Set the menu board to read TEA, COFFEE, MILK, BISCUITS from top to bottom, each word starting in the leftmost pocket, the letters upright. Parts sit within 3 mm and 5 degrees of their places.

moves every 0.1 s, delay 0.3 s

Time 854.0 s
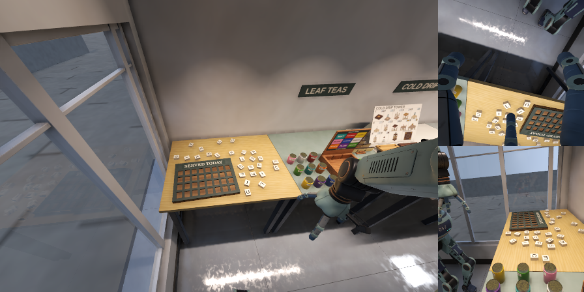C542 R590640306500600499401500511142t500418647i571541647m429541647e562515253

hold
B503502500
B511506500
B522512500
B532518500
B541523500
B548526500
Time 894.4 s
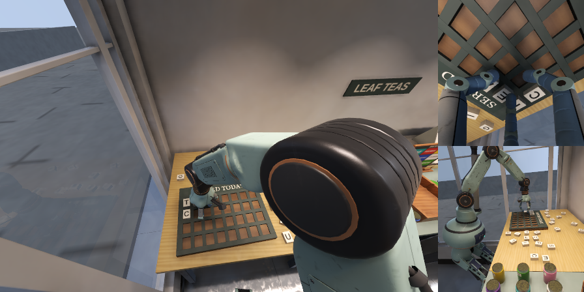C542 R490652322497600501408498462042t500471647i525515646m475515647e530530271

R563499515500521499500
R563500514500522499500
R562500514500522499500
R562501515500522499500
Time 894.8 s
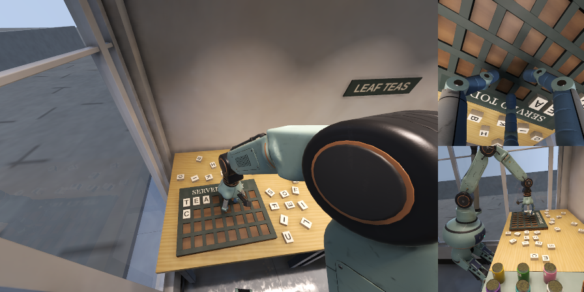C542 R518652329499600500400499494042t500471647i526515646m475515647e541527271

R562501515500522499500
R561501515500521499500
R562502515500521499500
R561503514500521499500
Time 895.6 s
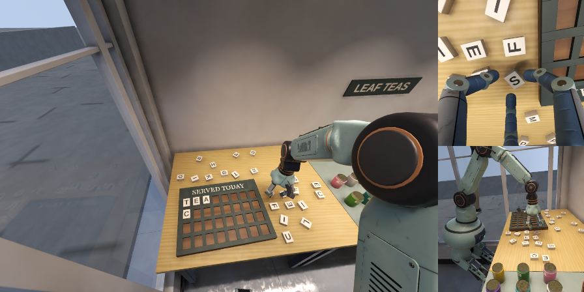C542 R571654342500600499417500556042t500471647i526515646m475515647e561532278

R507506502500503500500
R502502501
hold
hold
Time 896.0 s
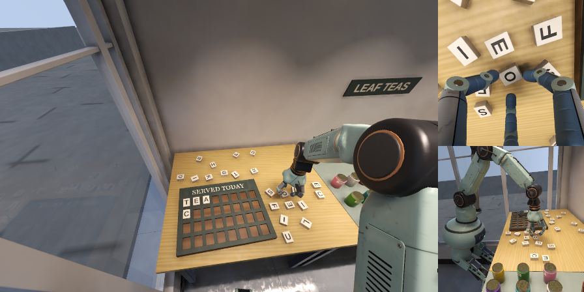C542 R580658344499600500424500565042t500471647i526515646m475515647e565536282

R499508500
R499517501500501500500
R499516501
R500510500
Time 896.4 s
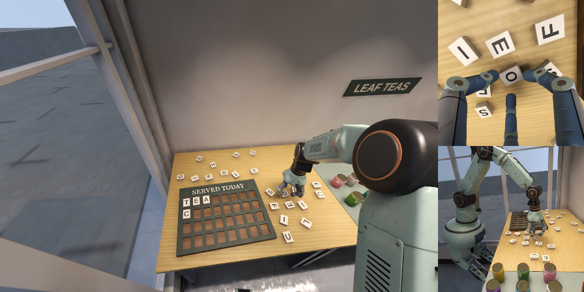C542 R580659344500600500424500565042t500471647i526515646m475515647e565537282

R500505499
R500502500
hold
hold
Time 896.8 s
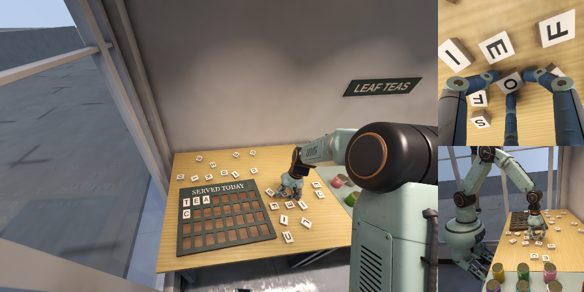C542 R580664344500600500425500566042t500471647i526515646m475515647e566539285

Rt500505500i496498500m504497500
hold
Rt500505500i496498500m505497500
Ri496498500m502499500
Rt500502499i498499499m503498499
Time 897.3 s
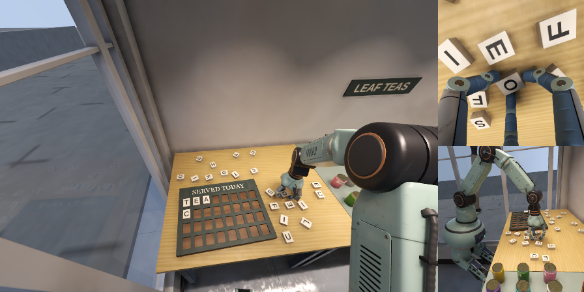C542 R580665344500600500425500566036t500474647i523513646m477513647e566539285

Rt500506498i494496498m507496497
Rt500509496i490494495m512493494
Ri489494495
R500498500
R500488500t500508497
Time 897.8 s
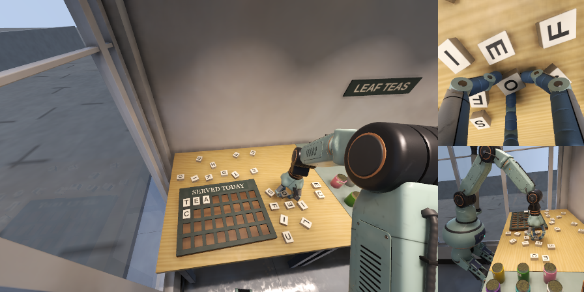C542 R580665344500600500425500566033t500476647i522512646m479512647e566539285

R498478499500499500500
R489474497500496500500m510493496
R477476494500491500500
R461482491500485500500
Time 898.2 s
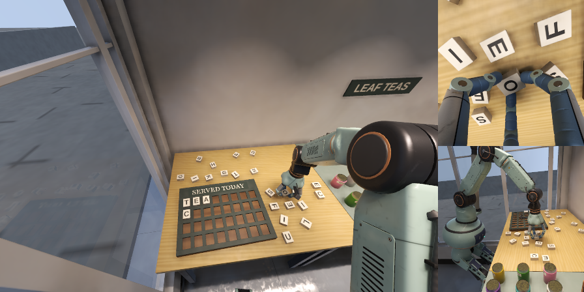C542 R580660344500600500424500565032t500476646i521512646m479512646e565537282

R449488488500480500500
R444494486500479500500
R444497486500479500500
R443498486499478500500
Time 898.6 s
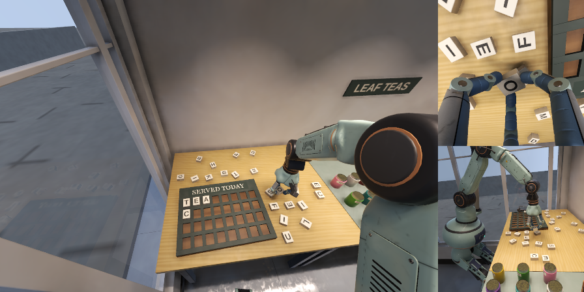C542 R567652341500600500414500551032t500476646i521512646m479512646e560532277

R444499487499478500500
R444500487500478501500
R445500486500479502500
R444500486501479502500
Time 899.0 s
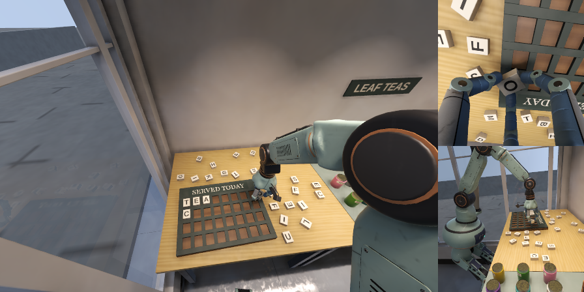C542 R539650334501600500401501516032t500476646i521512646m479512646e549527272

R445501486501478502500
R444502486501478502500
R444502487502479503500
R445502487502479503500
